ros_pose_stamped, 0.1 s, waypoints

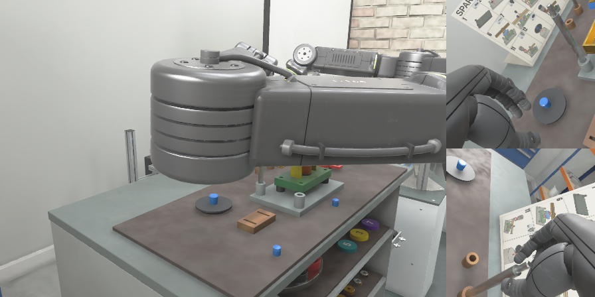R 637 -214 162, 2 4 -100, 49 87 4, 11, tips 13 23 105, 13 56 105, 5 36 62, -8 34 56, -18 33 50. L 481 151 176, 5 -3 -100, -87 49 -6, 24, tips 12 -21 105, 20 -58 105, 5 -57 105, -8 -34 55, -18 -33 50. Base. Camera 29 688 397, 64 -71 -29, -75 -67 0
right_pose: {position: {x: 0.6374, y: -0.2138, z: 0.1623}, orientation: {x: 0.255, y: 0.967, z: 0.021, w: 0.005}}
right_gripper: {position: 0.0110}
right_thumb: {thumb_x: 0.0129, thumb_y: 0.0226, thumb_z: 0.1046}
right_index: {index_x: 0.0130, index_y: 0.0561, index_z: 0.1053}
right_middle: {middle_x: 0.0054, middle_y: 0.0364, middle_z: 0.0620}
right_ring: {ring_x: -0.0084, ring_y: 0.0339, ring_z: 0.0556}
right_little: {little_x: -0.0183, little_y: 0.0327, little_z: 0.0502}
left_pose: {position: {x: 0.4811, y: 0.1507, z: 0.1755}, orientation: {x: -0.503, y: 0.864, z: -0.025, w: 0.014}}
left_gripper: {position: 0.0242}
left_thumb: {thumb_x: 0.0123, thumb_y: -0.0207, thumb_z: 0.1047}
left_index: {index_x: 0.0200, index_y: -0.0577, index_z: 0.1054}
left_middle: {middle_x: 0.0050, middle_y: -0.0573, middle_z: 0.1054}
left_ring: {ring_x: -0.0083, ring_y: -0.0340, ring_z: 0.0555}
left_little: {little_x: -0.0182, little_y: -0.0331, little_z: 0.0495}
base: {forward: 0.0000, left: 0.0000, turn_left: 0.000}

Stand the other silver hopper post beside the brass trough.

right_gripper: {position: 0.0096}
right_thumb: {thumb_x: 0.0130, thumb_y: 0.0255, thumb_z: 0.1046}
right_index: {index_x: 0.0129, index_y: 0.0542, index_z: 0.1053}
right_middle: {middle_x: 0.0055, middle_y: 0.0364, middle_z: 0.0617}
right_ring: {ring_x: -0.0084, ring_y: 0.0339, ring_z: 0.0557}
right_little: {little_x: -0.0178, little_y: 0.0327, little_z: 0.0496}
left_pose: {position: {x: 0.4811, y: 0.1507, z: 0.1755}, orientation: {x: -0.502, y: 0.864, z: -0.026, w: 0.012}}
left_gripper: {position: 0.0238}
left_thumb: {thumb_x: 0.0125, thumb_y: -0.0210, thumb_z: 0.1047}
left_index: {index_x: 0.0199, index_y: -0.0569, index_z: 0.1054}
left_middle: {middle_x: 0.0046, middle_y: -0.0571, middle_z: 0.1055}
left_ring: {ring_x: -0.0084, ring_y: -0.0341, ring_z: 0.0550}
left_little: {little_x: -0.0181, little_y: -0.0331, little_z: 0.0495}
base: {forward: 0.0000, left: 0.0006, turn_left: 0.000}
